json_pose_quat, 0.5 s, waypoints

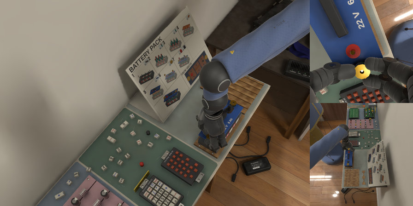R 575 -211 85, 0 1 -100, -97 23 0, 10, tips 0 -19 158, 15 14 158, -15 13 160. Base. Camera 263 183 1092, 47 -28 -83, -62 -78 -9
{"arm": {"position": [0.575, -0.211, 0.085], "rotation": [0.002, -0.619, 0.785, 0.003], "gripper": 0.010, "thumb": [0.000, -0.019, 0.158], "index": [0.015, 0.014, 0.158], "middle": [-0.015, 0.013, 0.160]}, "base": [0.000, 0.000, 0.000]}

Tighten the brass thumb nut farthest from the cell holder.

{"arm": {"position": [0.576, -0.210, 0.086], "rotation": [0.000, -0.486, 0.874, 0.003], "gripper": 0.000, "thumb": [0.000, -0.001, 0.148], "index": [0.015, 0.003, 0.152], "middle": [-0.015, -0.005, 0.150]}}
